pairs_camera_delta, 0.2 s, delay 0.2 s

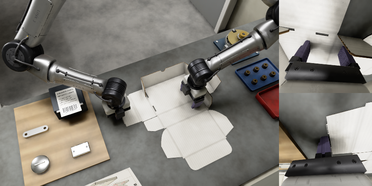R -89 85 948, -3 52 85, 91 -34 24, 0. L 216 13 996, -2 52 85, 41 78 -47, 83. Base. Camera 866, 2 -52 -85

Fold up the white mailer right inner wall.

R: position x=+7 y=-8 z=-6 rotation rx=+0.1 ry=+0.2 rz=-0.2 | L: position x=+0 y=+5 z=+8 rotation rx=+0.0 ry=-0.1 rz=+0.1 grip=+1 | base forward=+0 left=+0 turn_left=+0.0
